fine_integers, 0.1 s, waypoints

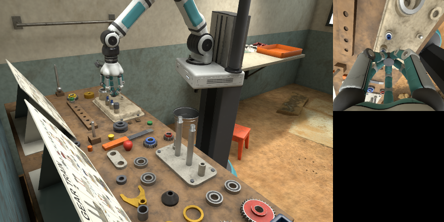R 551 135 117, 0 -1 -100, -98 20 0, 21, tips 0 -18 146, 18 -6 146, 11 15 146, -11 15 146, -16 -5 146. Base. Camera 588 1258 572, -24 -86 -45, -97 25 4
55080,13464,11671,19811,-24321,76,2063,0,-1788,14587,1812,-564,14568,1117,1506,14566,-1067,1488,14584,-1648,-545,14571,0,0,0

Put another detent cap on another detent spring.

56331,14809,10958,22442,-21994,-40,658,0,-322,13771,-215,22,13336,-162,-130,13335,177,-62,13439,104,5,13520,0,1,0
